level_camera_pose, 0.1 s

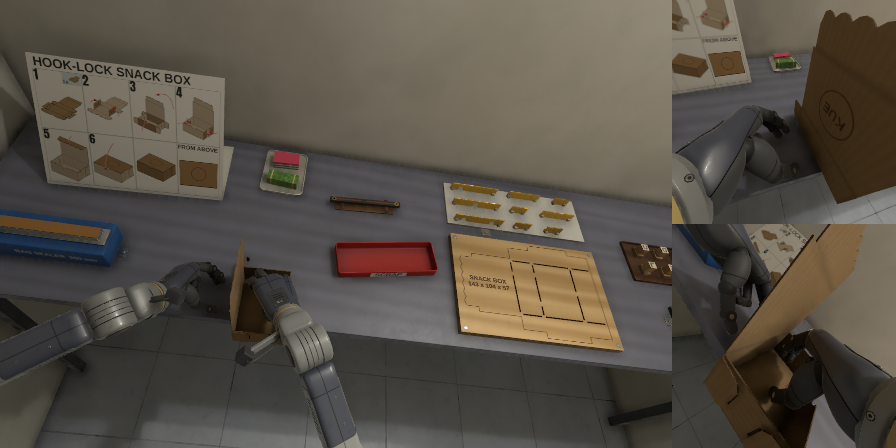R -36 857 375, -15 94 31, -43 -35 83, 49, tips 15 15 124, 24 79 126, 6 79 126, -10 40 66, -22 39 59. L -137 850 376, 59 81 0, -2 2 -100, 50, tips 15 -14 125, 24 -79 126, 6 -80 125, -10 -41 66, -21 -39 60. Base. Camera 884, 12 82 56, 99 -15 0
R491714344485594531457465583049t500500500i500500500m500500500r500500500l500500500 L466712344559581500498502400050t500500500i500500500m500500500r500500500l500500500 B500500500

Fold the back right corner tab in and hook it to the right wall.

R491716344485594531457466584061t501489501r500499500 L467713349558581494483505402050i500499500
